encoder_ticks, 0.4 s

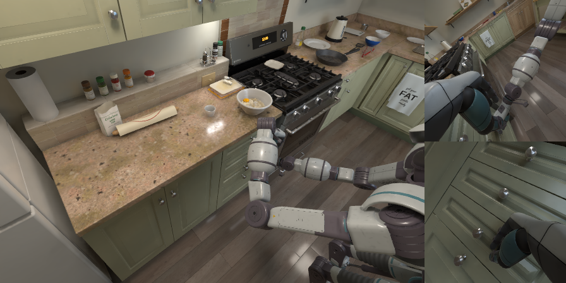R joints 49 22 -36 70 42 -5 -13, 835 -112 501, 50 23 -84, 76 35 55, 3, tips 21 46 154, 30 70 155, 6 68 154. L joints 78 21 -43 97 71 -86 -35, 701 -47 843, 1 0 -100, -2 100 0, 37, tips 21 -29 153, 30 -87 154, 6 -87 154. Torso joints 384. Base. Camera 224 844 1796, 54 -46 -71, -61 -79 4
2611,2298,1640,2844,2522,1991,1903,3,21,46,154,30,70,155,6,68,154,2930,2284,1560,3154,2857,1065,1646,37,21,-29,153,30,-87,154,6,-87,154,384,0,0,2048

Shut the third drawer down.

2609,2299,1644,2849,2521,1982,1904,6,21,45,154,30,72,155,5,73,155,2930,2284,1560,3154,2857,1065,1646,39,21,-27,153,30,-88,154,6,-89,154,384,0,0,2048
